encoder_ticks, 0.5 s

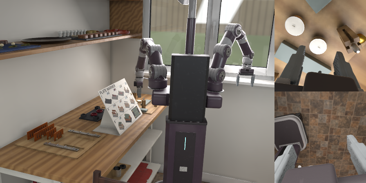R joints 47 18 6 112 0 43 -47, 304 -451 235, 0 0 -100, 0 -100 0, 94. L joints 22 37 29 83 -1 31 78, 456 346 74, 0 1 -100, 99 17 0, 54. Torso joints 727. Base. Camera -1830 148 717, 96 9 -26, 10 -99 2
2586,2256,2115,3328,2048,2542,1510,94,2294,2468,2374,2995,2041,2400,2941,54,727,0,0,2048

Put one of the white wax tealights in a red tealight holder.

2586,2255,2115,3328,2048,2542,1510,94,2291,2525,2397,2971,2040,2344,2945,54,727,0,0,2048
